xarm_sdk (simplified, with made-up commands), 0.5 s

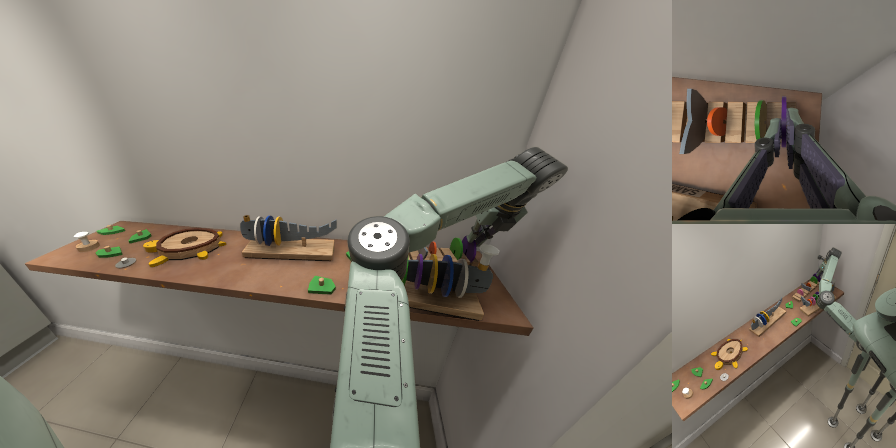R 910 -21 95, 41 20 -89, 45 -89 0, 5. Base. Head 30 28. Camera 235 46 426, 77 45 -46, 50 -86 0
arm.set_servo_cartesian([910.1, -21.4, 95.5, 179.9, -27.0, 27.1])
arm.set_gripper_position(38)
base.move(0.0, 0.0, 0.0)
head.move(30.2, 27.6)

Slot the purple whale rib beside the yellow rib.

arm.set_servo_cartesian([900.1, -0.3, 173.1, 179.8, -27.0, 27.1])
arm.set_gripper_position(0)
base.move(0.0, 0.1, 0.0)
